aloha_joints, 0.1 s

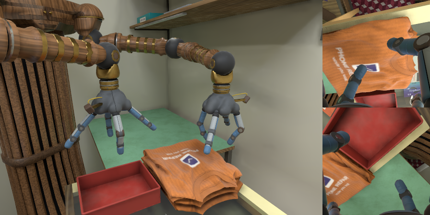R joints 40 91 -100 129 84 -82 -56, 505 -92 1078, 0 0 -100, -82 58 0, 129, tips 0 -75 179, 146 0 158, 0 74 179, -146 0 157. L joints 30 84 -96 76 85 -83 -134, 803 155 1041, 0 0 -100, 100 -2 0, 64, tips 0 41 179, 142 0 161, 0 -42 179, -145 0 158. Torso joints 452. Base. Camera 969 -572 1377, -48 83 -28, 87 49 -3
[0.521, 1.468, -1.669, 1.334, 1.486, -1.446, -2.334, 0.33, 0.000, 0.041, 0.179, 0.142, 0.000, 0.161, 0.000, -0.042, 0.179, -0.145, 0.000, 0.158, 0.700, 1.586, -1.751, 2.244, 1.463, -1.423, -0.972, 0.66, 0.000, -0.075, 0.179, 0.146, 0.000, 0.158, 0.000, 0.074, 0.179, -0.146, 0.000, 0.157, 0.452, 0.000, 0.000, 0.000]

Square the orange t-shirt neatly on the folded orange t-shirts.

[0.528, 1.463, -1.679, 1.334, 1.485, -1.436, -2.378, 0.21, 0.000, 0.029, 0.179, 0.146, 0.000, 0.157, 0.000, -0.029, 0.179, -0.146, 0.000, 0.158, 0.699, 1.585, -1.752, 2.244, 1.461, -1.423, -0.972, 0.66, 0.000, -0.075, 0.179, 0.146, 0.000, 0.158, 0.000, 0.074, 0.179, -0.146, 0.000, 0.157, 0.453, 0.000, 0.000, 0.000]
